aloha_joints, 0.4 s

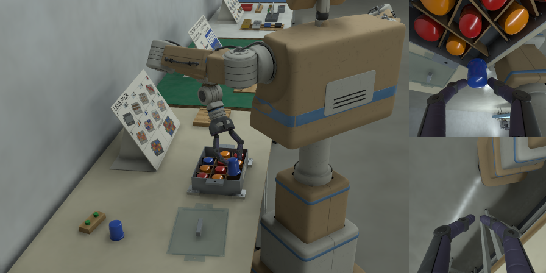R joints 89 54 -122 129 -63 -20 82, 249 -322 95, 0 1 -100, 21 98 1, 8, tips 0 -13 146, 0 12 146. L joints 90 25 -121 112 -63 22 -96, 178 208 127, -56 -1 -83, 1 -100 1, 37, tips 0 27 146, 0 -27 146. Torso joints 595. Base. Camera -983 955 933, 78 -43 -46, -50 -86 -4
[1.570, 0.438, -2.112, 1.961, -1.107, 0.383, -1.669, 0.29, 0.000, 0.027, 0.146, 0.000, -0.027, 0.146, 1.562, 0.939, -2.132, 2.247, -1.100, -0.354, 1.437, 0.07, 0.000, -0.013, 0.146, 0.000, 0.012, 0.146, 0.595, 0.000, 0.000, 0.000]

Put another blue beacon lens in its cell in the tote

[1.455, 0.409, -2.170, 1.798, -1.066, 0.355, -1.749, 0.17, 0.000, 0.024, 0.146, 0.000, -0.025, 0.147, 1.562, 0.939, -2.132, 2.247, -1.100, -0.354, 1.437, 0.07, 0.000, -0.013, 0.146, 0.000, 0.012, 0.147, 0.595, 0.000, 0.000, 0.000]
